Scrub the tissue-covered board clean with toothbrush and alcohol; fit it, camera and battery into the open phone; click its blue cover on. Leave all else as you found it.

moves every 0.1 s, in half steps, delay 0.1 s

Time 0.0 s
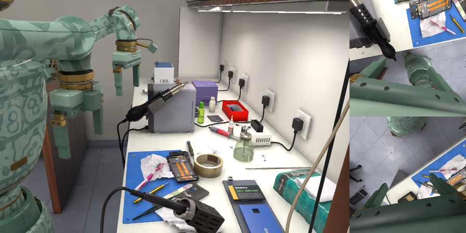C521 R452566383499600500530500595110e411505324 L462559471499600501469500405110e443504540

hold
R497494501 L498494499
R497482501e493482503 L497484501e502500501
R497468501e489466507 L497470501e502494504
R497456501499500497500e487456509 L496458502498500499500e499478502
R497450501e485450509 L496450502e496468500
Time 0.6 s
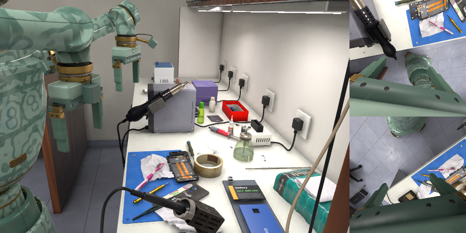C521 R452561383499600500530500595110e410502324 L462554471500600500469500405110e443504540

R497446501e485446512 L497446501e495462497
R500448500e485448512 L498448499e495460497
R500456500e488454511 L500456500e495462497
R500458500e489456510 L500460500e495464497
R500458500e489458510 L498460499e495464497
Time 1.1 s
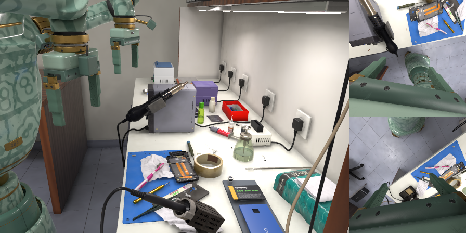C521 R452547383500600500530500595110e406488327 L461540472500600500469500405110e441494540

R498466499e491464506 L498464499e497468498
R498464499e491462506 L500462500e497466498
R500456500e491454511 L500456500e495460497
R500456500e491454511 L499456502e495460497
R500458500e492456509 L499460502e495462497
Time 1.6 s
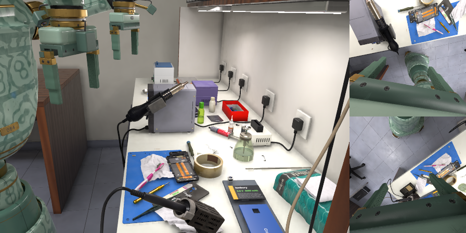C521 R452536383500600500530500595110e403476330 L461529471500600500469500405110e440484539

R500462500e492458509 L501462498e498462496
R500470500e495462508 L501470498e498466496
R500482500e497476505 L500482500502500501500e499480497
R500494500e501492503 L500494500e502494497
R500500500501500503500 Le502504501
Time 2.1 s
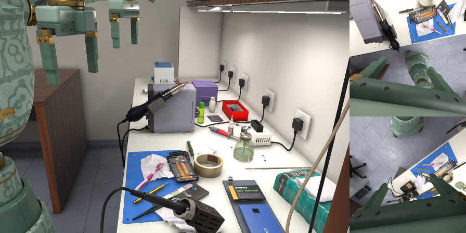C521 R452529383500600500530500595110e402466332 L462522471499600501469500405110e439475539

hold
hold
hold
hold
L498500499
L497500493496498502500
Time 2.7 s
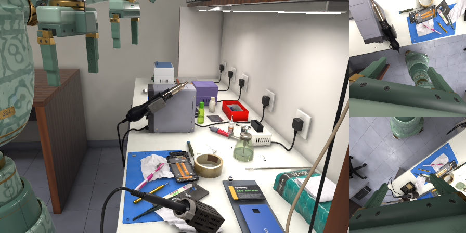C521 R452529383499600500530500595110e402466332 L462522471499600501469500405110e440475538

L494502487493496503500
L490504482491494504500e499500502
L485506474487492506500e499500502
L482506468482488510500e499502502
L479506461480486513500e499500502
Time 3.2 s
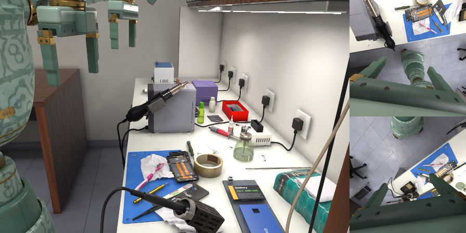C521 R452529383499600500530500595110e402466332 L460523468497600495473495404110e440476538

L476506455477482514500e499502502
L474502448474478519500e502510501
L471496441471474524500e502510501
L469492436469468528500e501510503
L468484430467464534500e501508503
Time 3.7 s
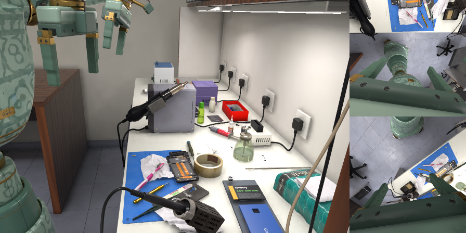C521 R452529383499600500530500595110e402466332 L454524454484594470495469405110e440477538

L468476426465458542500e500508504
L472468424465452549500e501510503
L481458425466448554500e501510503
L492450426465444560500e500512504
L506444430465440568500e500512504
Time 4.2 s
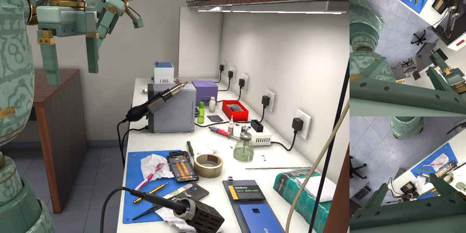C521 R452529383499600500530500595110e402466332 L447517434471570435548451427110e441479538

L522440438467436576500e500512504
Re500500500 L542442448469432584500e501512503
L560450460470430590500e499516502
L578464473471428592500e502516504
L592478489472426598500
